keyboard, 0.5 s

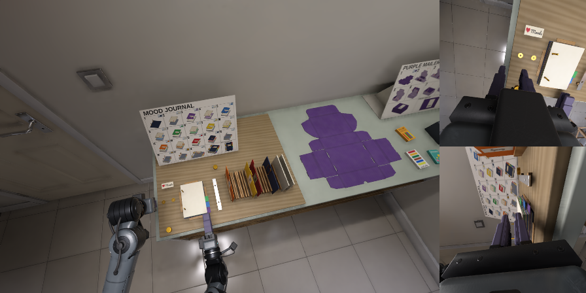R -57 830 96, -21 4 98, 10 99 -1, 13. L -279 743 130, -5 97 25, 98 0 21, 30. Base. Head 0 62. Camera 1689, 0 88 47, 100 0 0

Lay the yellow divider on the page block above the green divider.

R> d56 r14 w7 i5 q1 l17
